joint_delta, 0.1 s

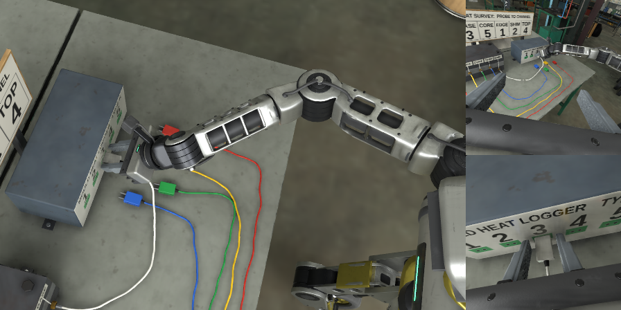R joints 77 25 -86 67 -140 51 58, 703 -156 61, 75 0 -66, 0 -100 1, 39. L joints 8 59 65 131 -56 93 1, 266 298 373, 63 -70 -33, -74 -67 1, 110. Torso joints 392. Camera 460 249 1108, -1 -42 -91, -97 -23 11

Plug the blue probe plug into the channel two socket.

R505510502523500513505500
